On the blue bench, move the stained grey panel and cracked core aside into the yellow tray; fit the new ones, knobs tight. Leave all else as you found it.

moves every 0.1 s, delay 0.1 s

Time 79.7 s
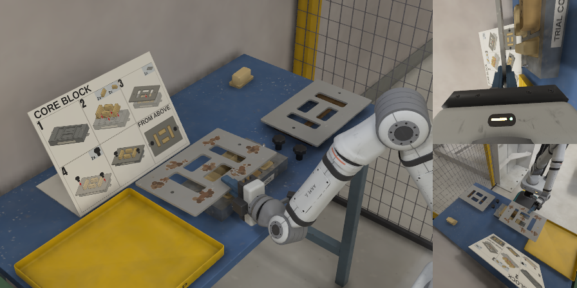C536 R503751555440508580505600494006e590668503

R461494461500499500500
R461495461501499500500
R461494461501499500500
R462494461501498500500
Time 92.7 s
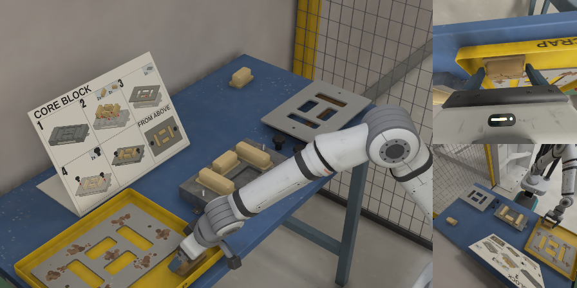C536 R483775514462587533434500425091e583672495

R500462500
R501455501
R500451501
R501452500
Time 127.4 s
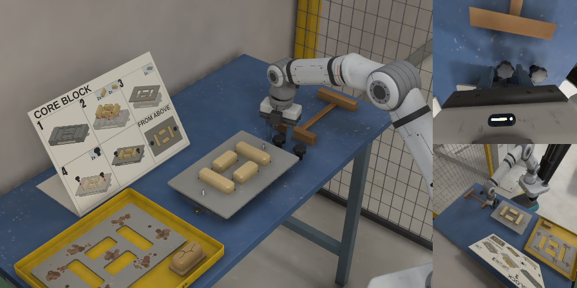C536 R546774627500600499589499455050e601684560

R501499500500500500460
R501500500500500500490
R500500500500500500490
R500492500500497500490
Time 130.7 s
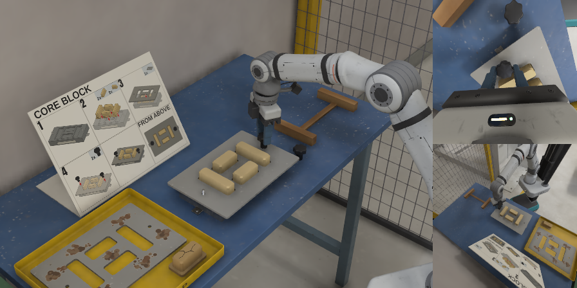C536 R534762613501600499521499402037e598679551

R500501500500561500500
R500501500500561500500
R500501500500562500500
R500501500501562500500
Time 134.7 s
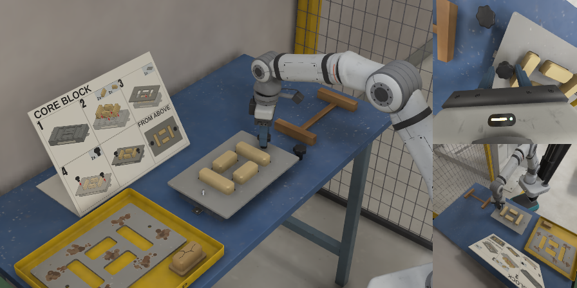C536 R534762613500600499490499400046e599679551

R500499500500439500500
R500500500500439499500
R500500500500439500500
R500499500500439500500
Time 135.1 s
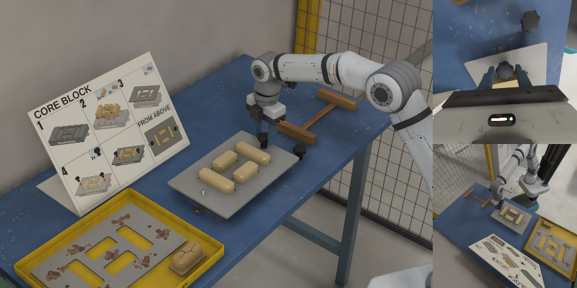C536 R534762613501600499563499423046e599679551

R500500500500439500500
R500500500500439500500
R500500500500443500500
R500499500500463500500
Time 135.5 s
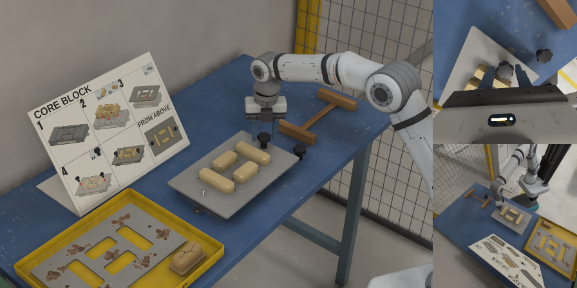C536 R534762613501600499599499512046e598679551

hold
hold
hold
R500500500500500500460
R500500500500500500460
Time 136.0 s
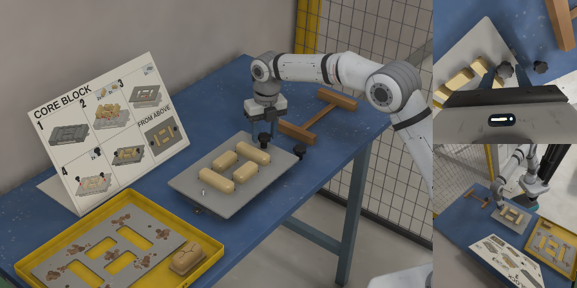C536 R534762613501600499594500533046e598679551

R500500500500500500460
R500500500500500500460
R500500499500500500490
R500500499500500500490
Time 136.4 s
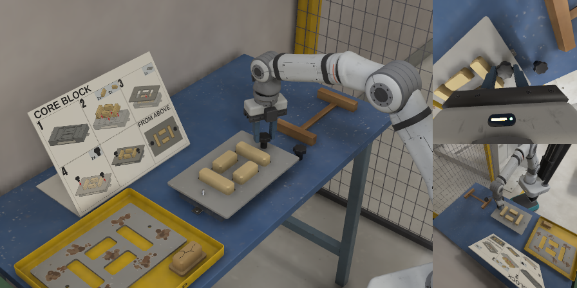C536 R534762613501600499594499533037e598679551

R500500499500513500490
R500500500500537500500
R500500500500555500500
R500500500500561500500
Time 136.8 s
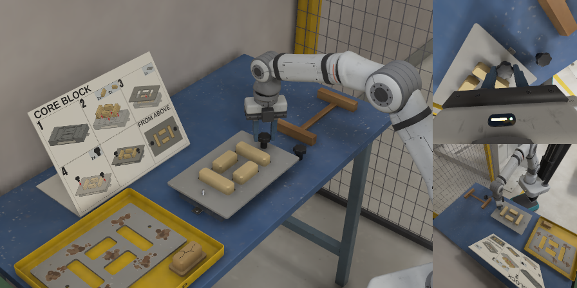C536 R534762613501600499600499499037e598679551

R500500499500561500500
R500500500501561500500
R500500500500561500500
R500500500500561500500
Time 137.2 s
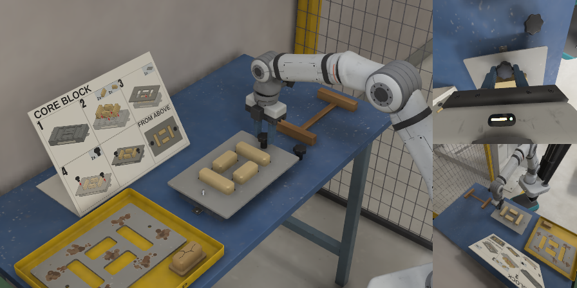C536 R534762613501600499562499422037e598679551

R500500500501562500500
R500500500501562500500
R500500500500561500500
R500500500500561500500
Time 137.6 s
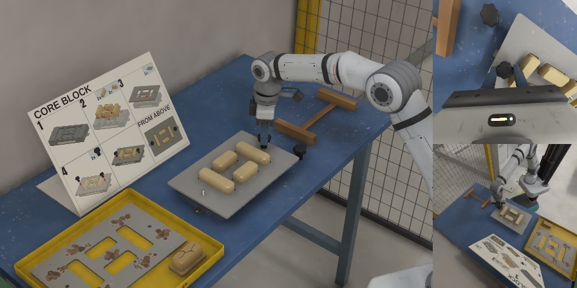C536 R534762613500600499477499403037e599679551

R500500500500561500500
R500500500500561500500
R500500500500561500500
R500500500500561500500
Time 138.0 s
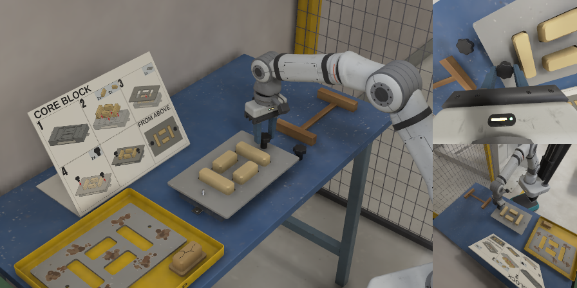C536 R534762613500600499410500457037e599679551

R500500500500562500500
R500500500500562500500
R500500500500561500500
R500500500500561500500
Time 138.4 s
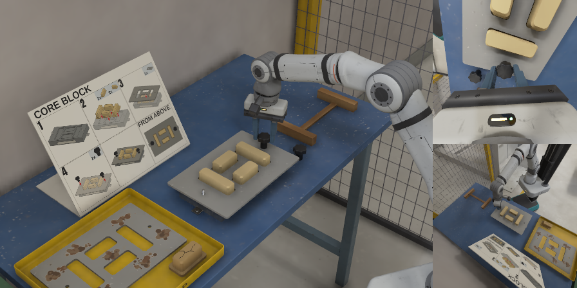C536 R534762613500600499410501544037e599679551

R500500500500561500500
R500500500500561500500
R500500500500561500500
R500500500500562500500
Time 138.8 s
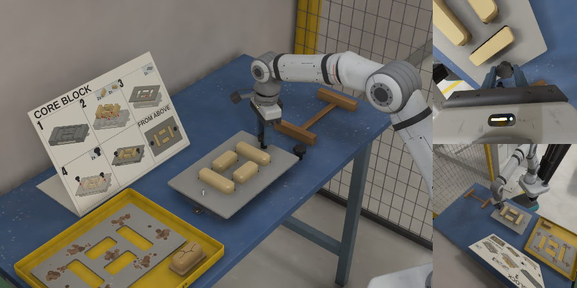C536 R534762613501600499478501598037e598679551

R500500500500548500500
R500500500500524500500
hold
hold
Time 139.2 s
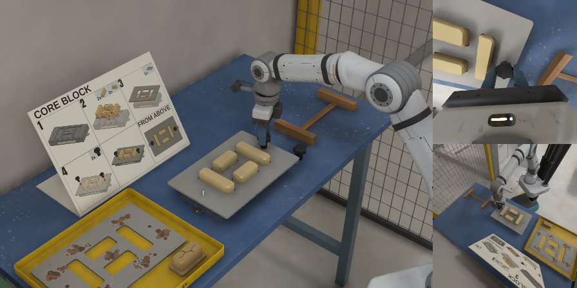C536 R534762613501600499533500595037e598679551

R500500500500500500510
R500500500500500500509
hold
hold
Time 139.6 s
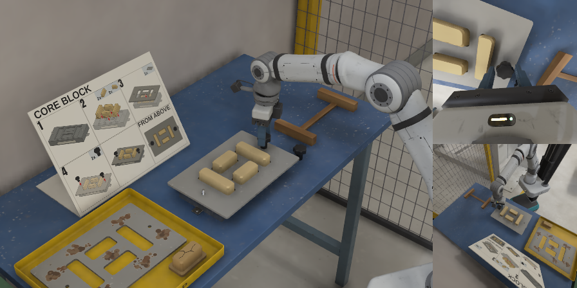C536 R534762613501600499533500595047e598679551

R500499499500496500500
R500499499500475500500
R500500500500452500500
R500500500500441500500
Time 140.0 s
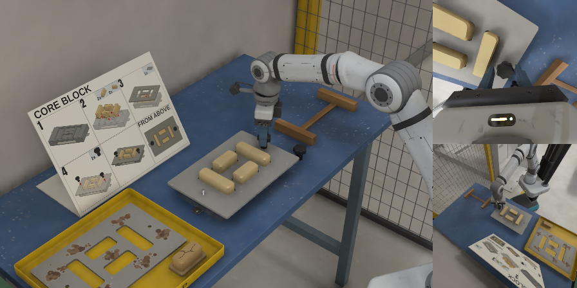C536 R534762613501600499509501600046e598679551

R500500500500439500500
R500500500500439500500
R500500500500439500500
R500500500500439500500
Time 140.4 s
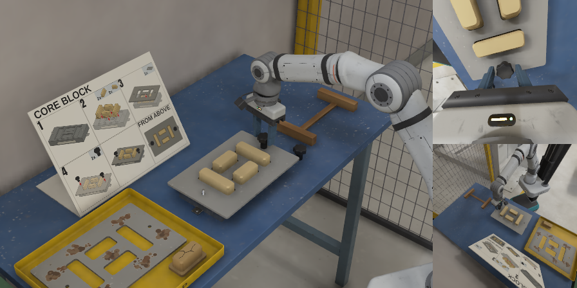C536 R534762613501600500428501569046e598679551

R501499500500439500500
R501499500500439500500
R500500500500439499500
R500500500500439499500
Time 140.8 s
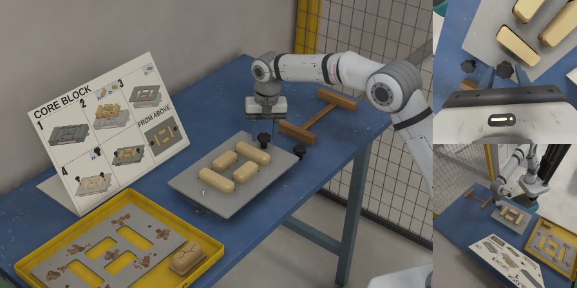C536 R534762613500600500401500487046e599679551

R500500500500439500500
R500500500500439500500
R500500500500439500500
R500500499500439499500
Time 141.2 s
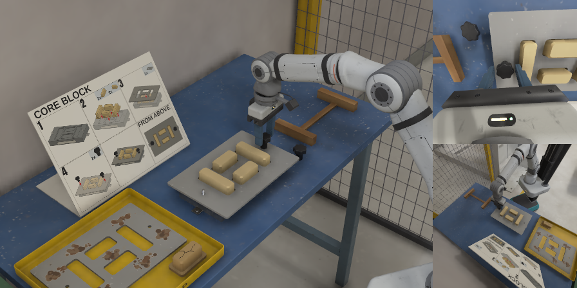C536 R534762613500600500448500414046e599679551

R500499500500439500500
R500499500500439500500
R500500500500439500500
R500500500500439500500
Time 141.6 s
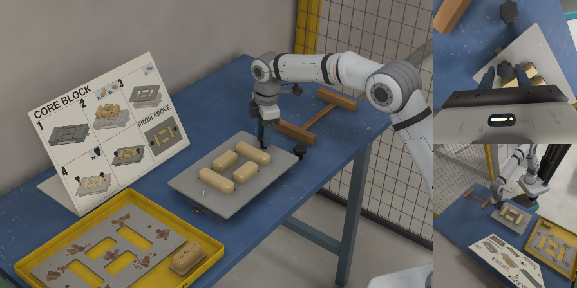C536 R534762613500600499524499403046e599679551

R500500500500439500500
R501500500500439500500
R500500499500438500500
R500499500500438500500
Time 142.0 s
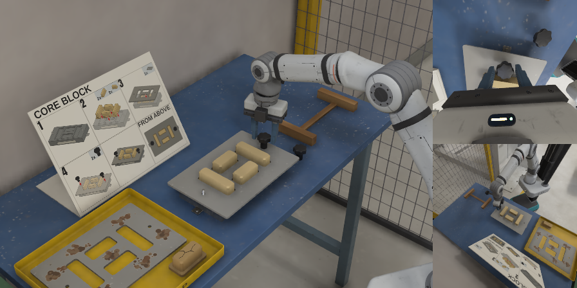C536 R534762613500600499595499468046e598679551

R500499500500443500500
R500500500500464500500
hold
hold
